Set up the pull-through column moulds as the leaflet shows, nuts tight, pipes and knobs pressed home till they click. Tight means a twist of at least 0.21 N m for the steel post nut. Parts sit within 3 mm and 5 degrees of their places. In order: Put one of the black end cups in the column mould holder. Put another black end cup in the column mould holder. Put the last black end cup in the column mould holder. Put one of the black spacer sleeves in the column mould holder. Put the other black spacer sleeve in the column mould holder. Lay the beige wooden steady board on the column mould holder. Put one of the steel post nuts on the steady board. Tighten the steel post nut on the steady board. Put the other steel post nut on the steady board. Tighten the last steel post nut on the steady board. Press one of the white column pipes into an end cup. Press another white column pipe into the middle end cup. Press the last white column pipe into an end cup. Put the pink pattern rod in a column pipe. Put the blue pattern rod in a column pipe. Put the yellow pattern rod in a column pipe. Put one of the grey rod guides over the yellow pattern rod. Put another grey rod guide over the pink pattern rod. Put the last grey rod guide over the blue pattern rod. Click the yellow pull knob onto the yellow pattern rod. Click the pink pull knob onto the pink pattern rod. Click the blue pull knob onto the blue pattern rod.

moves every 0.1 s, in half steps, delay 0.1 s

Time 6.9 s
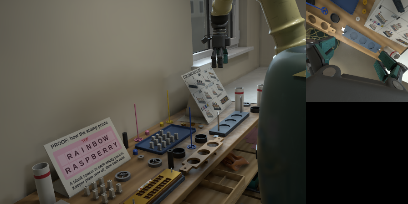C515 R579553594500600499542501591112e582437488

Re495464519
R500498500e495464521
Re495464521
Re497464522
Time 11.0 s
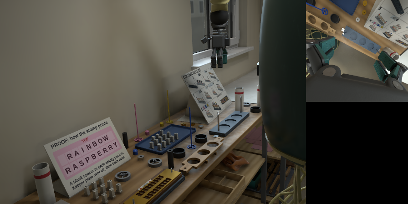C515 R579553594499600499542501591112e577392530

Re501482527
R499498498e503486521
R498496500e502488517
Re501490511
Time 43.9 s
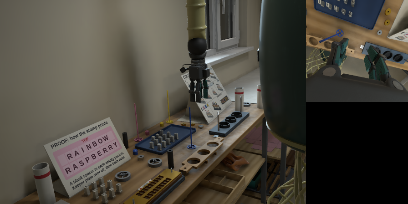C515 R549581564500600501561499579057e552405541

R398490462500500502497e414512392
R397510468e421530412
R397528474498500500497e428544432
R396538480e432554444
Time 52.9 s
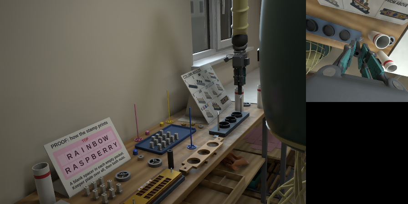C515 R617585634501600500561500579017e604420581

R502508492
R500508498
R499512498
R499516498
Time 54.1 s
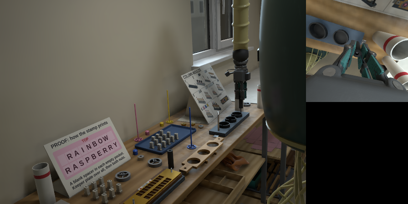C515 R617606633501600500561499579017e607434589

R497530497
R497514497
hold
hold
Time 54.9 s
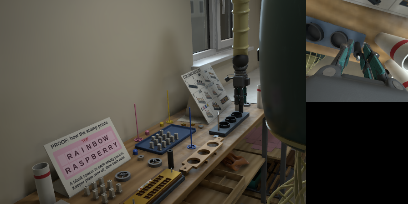C515 R617611633501600500561499579030e608440592

R502486499
R502460500
R499440496e488450474
R496432484500502500500e483442469
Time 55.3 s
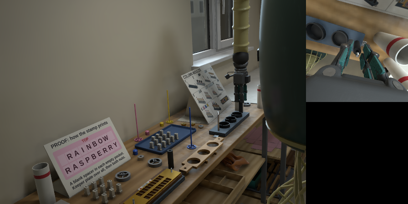C515 R617606633501600500561499579029e608437591

R491440461500508500500
R481460427500514500500
R473482404500518500500
R467496395500520500500
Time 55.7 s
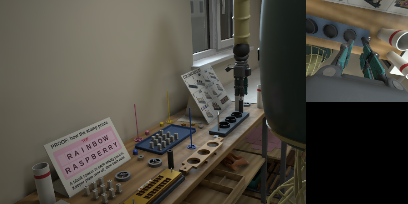C515 R615596623500600500567500574029e606424584

R465504394500520500500
R462506396498520500500
R461506399498522500503
R460508405498522500500
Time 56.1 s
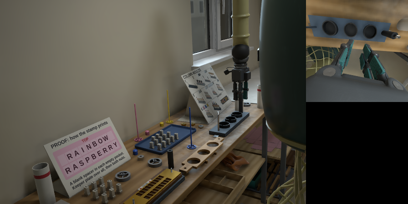C515 R608596603501600501576499565029e604419580

R457510409498520501500
R453510408500520502500
R450506405500522502500
R446504402500522500500e502514509
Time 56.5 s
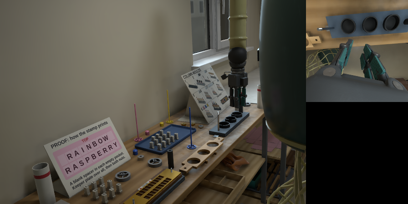C515 R597598580501600501587499550032e602420580

R442504405500520500503
R439506408498520501500
R437508414498520501504
R435508415498522501500e492540523
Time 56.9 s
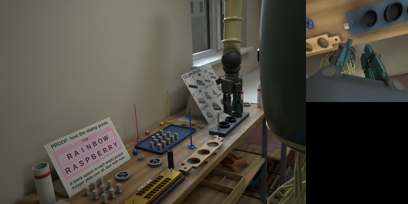C515 R585599560501600500593499536037e601424583

R432506419500522502500
R429504420500520502500
R427504422500520502500
R423506423500520502500
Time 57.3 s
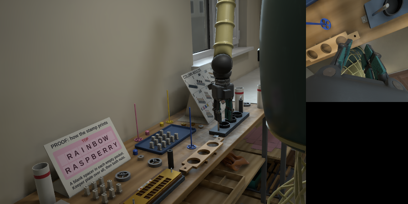C515 R570601543502600500598498520037e596433587

R420508426497520503504e447554507
R417506429497522503500e440548501
R416506433500522502505e428540492
R413506435500520502500
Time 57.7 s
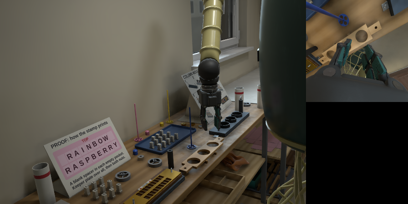C515 R553602527501600500600499504042e582443588

R408506438497520503500
R408506440497520503500
R409506444500522502500
R405506445500522502500
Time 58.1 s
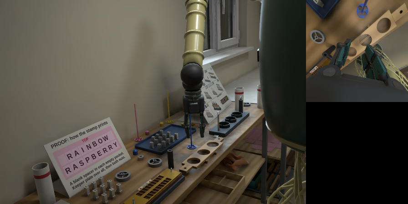C515 R536603515501600500600499491042e564449582

R404506447498520501500e431522464
R409506452498518501500
R424506464500516502500
R444504476500512502500
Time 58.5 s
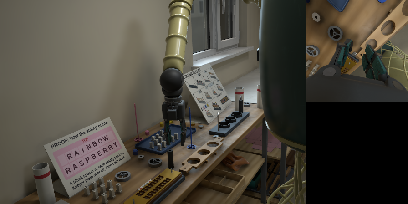C515 R515605503501600500597498474042e547453573

R467502485500508502500
R485500494
hold
hold
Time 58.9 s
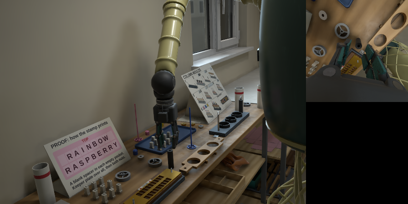C515 R509605500501600500595499470042e541454569

hold
hold
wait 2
R501502502
hold
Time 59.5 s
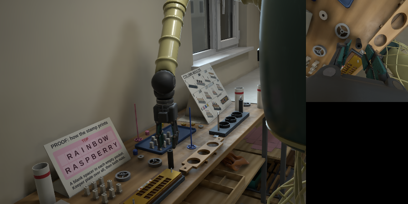C515 R509605500501600499595499470042e542454569

hold
hold
R506520501
R509542504500500500490
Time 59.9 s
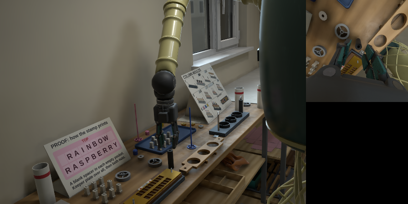C515 R509606501501600499595499470042e542454569

R507552504
R501544502
R502526499
R500508498
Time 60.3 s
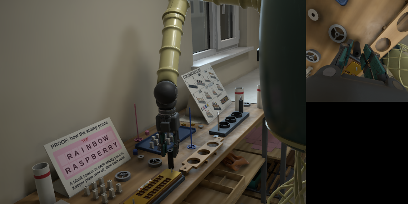C515 R510616502501600499595499470032e539462569

hold
R500498500500500500477
hold
R500500500
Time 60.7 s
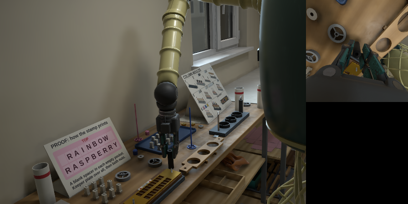C515 R510616501501600499595499470026e539463569

hold
hold
hold
R502476500
R508452502500496500500
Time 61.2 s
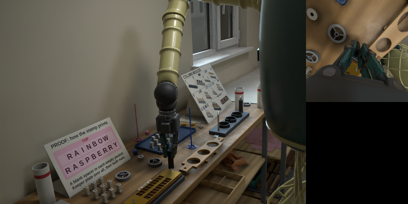C515 R510616501501600499595499470017e539463569

R533450515500486500500e541454519
R561460530500476500500
R580468543500468500500
R588474553500464498500
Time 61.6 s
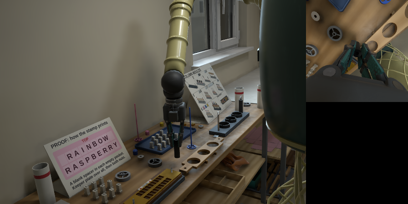C515 R519606506500600499598500482017e547454573

R589476557500464498500
R586474561500464498500e582452527
R582472566500464498500e582446519
R578474573502462499500e576438509
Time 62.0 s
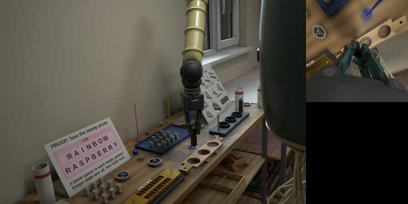C515 R538600519500600498600500510017e564444580

R575474577502462499500e567432496
R569474579500462498500e552424480
R563472584501462496500e534418465
R559472591503462497500e510416451
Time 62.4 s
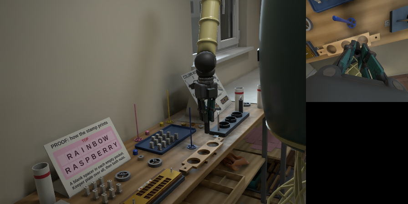C515 R554595535500600498593501537017e581430581

R553472594502462499500e483418436
R548472597502462499500e459426426
R540474595502464499500e439442423
R534474593502466499500e435458432
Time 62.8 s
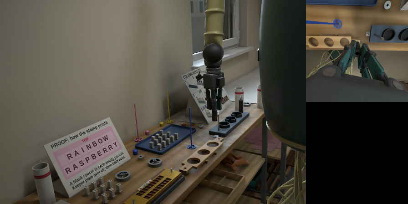C515 R565589555500600498579501561017e581414570

R527478579503472497500e443476446
R521482565501478496500e459488465
R512488549500482498500e472494479
R508490533500486500500e483498487
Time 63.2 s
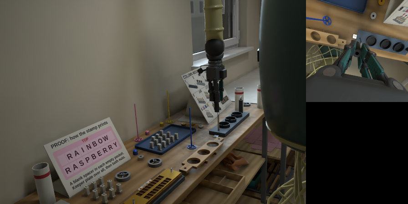C515 R570585571501600498565501576017e571407558

R505494520502492500500e489500493
R503496511e495500497
R501498504
hold
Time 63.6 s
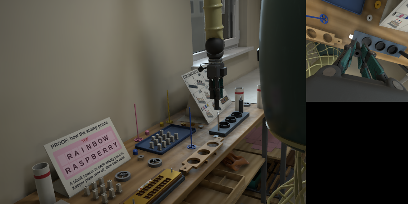C515 R571584576501600499561500579017e568407557

R500500500500498500500
hold
hold
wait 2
R505508489503500503500
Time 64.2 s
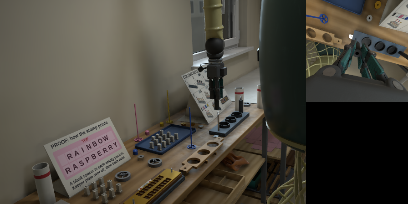C515 R571584576501600499561500580017e568407557

R509516482505500505500
R510514486
R505510497
R497510497
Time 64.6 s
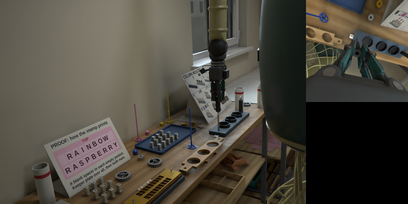C515 R573586573499600501560500580017e580408565

R495512497
R497522495
R502524500500502502500
R501530502
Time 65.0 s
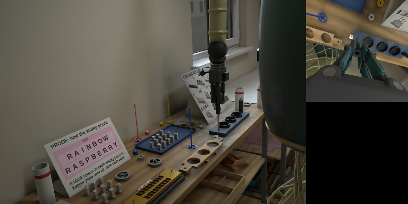C515 R572589573499600502561499580017e581411568

R500538500500500502500
R499548498
R499554498
R500560500
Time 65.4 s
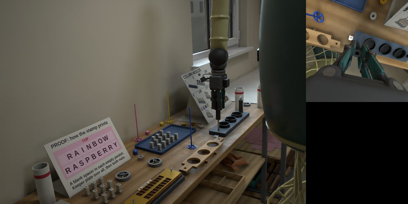C515 R573598573498600501561500579017e587420577

R500558500
R499546498
R499530498e522538526
R500514500e515520514
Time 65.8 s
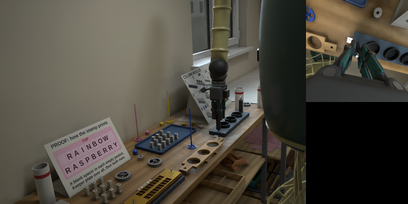C515 R573610573498600501561500579017e591434586

hold
hold
R500504500500500500512
hold
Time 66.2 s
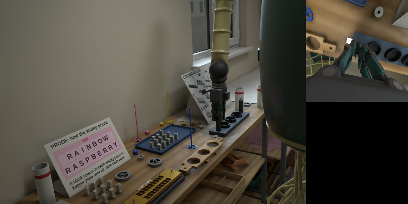C515 R573611573498600501561500579017e593435587

hold
hold
R499494498
R499470498
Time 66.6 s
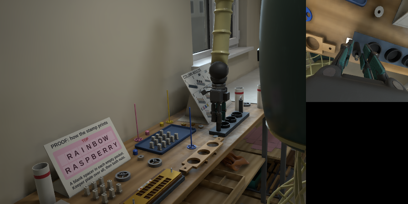C515 R573612574498600501561500579029e593436588

R499446496
R501434488500506500500
R499436479500514498503
R499454465500524500503
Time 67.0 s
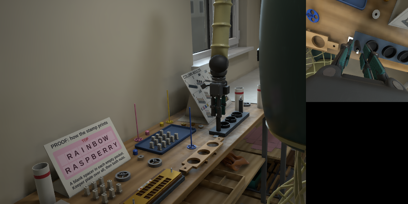C515 R573604573498600501561500579029e591426582

R495476453500534500507e540490504
R497492448498538500500e551512519
R495500447498538500507
R489504446498538500500
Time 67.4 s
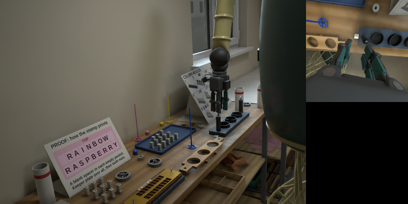C515 R572596564498600502578500562038e598421581

R487508447500538500508
R487516447500536502500
R484524450500536502507e550582548
R482528450498538501500e536588544
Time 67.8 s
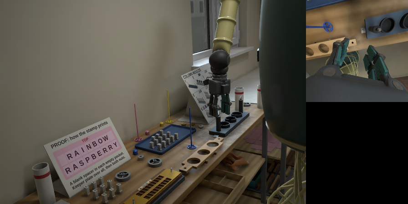C515 R569598552499600502593500538053e608432589

R479528451498538501507e524586537
R475528450500538502500e513588532
R473528450500538502507e498586526
R472528454498536501500e486574521
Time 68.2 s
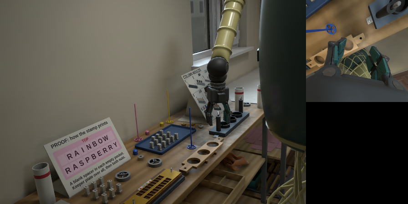C515 R565604542500600502599500510066e613451597

R470530455498536501508e471570515
R468530457498538501500e461564509
R466530456498538501503e453558505
R465528458498536501500e454552503
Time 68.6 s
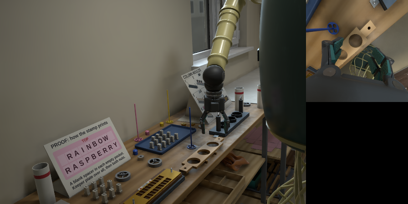C515 R559610532500600501598500482081e606466600

R463528460498536501500e452550500
R460528463498538501500
R460528463498536501500
R465526468500532502500
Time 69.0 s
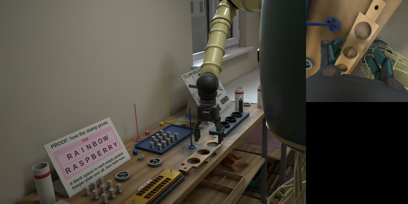C515 R551617523501600500589499455084e594477600

R471520476500524502500
R485510486498514501500
hold
hold
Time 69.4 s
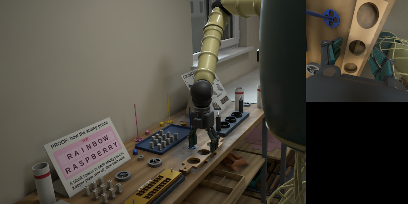C515 R545621518501600500579499439084e586483599

hold
R498500500
hold
hold
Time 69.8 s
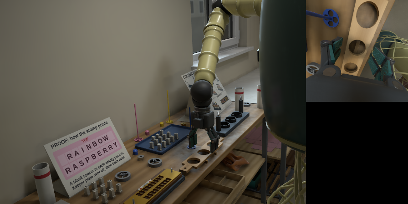C515 R545621518500600499579499439084e587483599

hold
R500514498
R500528498502498500494
R500532498
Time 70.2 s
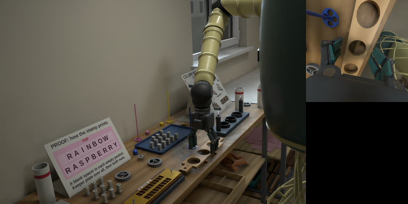C515 R545623518500600499579499439084e586484599

R498528500
R500516500
R500504500
hold
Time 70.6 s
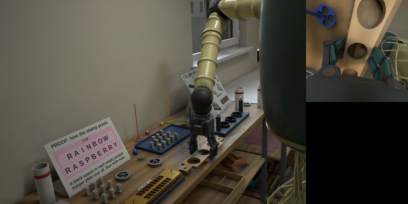C515 R545628518500600500580500439078e583488598

R500500498500500500476
hold
hold
hold
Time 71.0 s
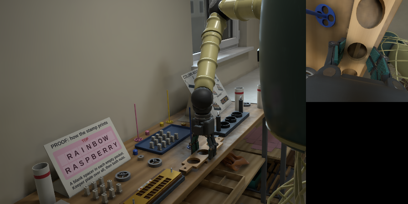C515 R545628518500600500580500439065e583488598

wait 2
R500472500e516484504
R502444500e529462507
R511434507e541452508
R523438516e561458511
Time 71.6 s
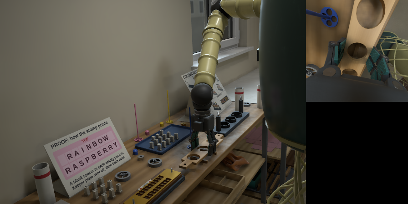C515 R545622519500600500580500439065e586484599

R544446538500500498500e599462517
R564458555e634474517
R567466560
R559468558
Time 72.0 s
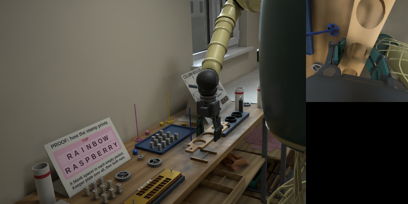C515 R554611526500600500580500440065e608477602

R549472550
R534480536
R522488526
R519490523
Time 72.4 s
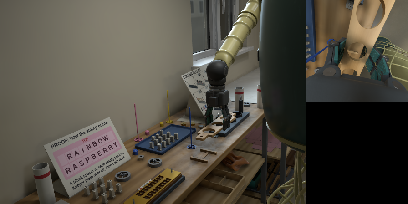C515 R564605536499600499580500440065e637476602

R519488523e573528488
R521488524e586540485
R521488522e592558478
R514490518e595584475
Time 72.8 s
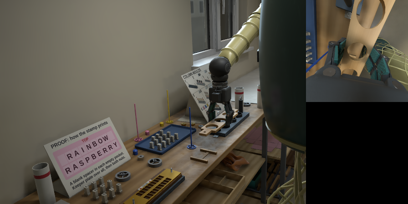C515 R568602542500600499580500440065e654483599

R509492515e595608466
R512492517e594612456
R516492518e574582459
R514492518502502499500e549554469
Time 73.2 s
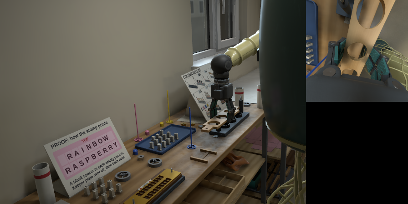C515 R571600545500600499580500440065e675504592

R512492517e535534476
R510492517e530520481
R512492517e530516481
R512492517
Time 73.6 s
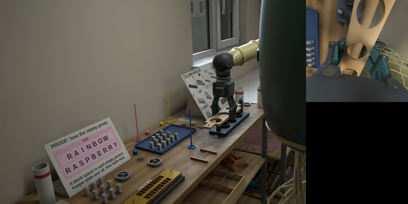C515 R574599549500600500580500439065e685514585

R512492517
R520492536
R534492568
R545496592e567540439
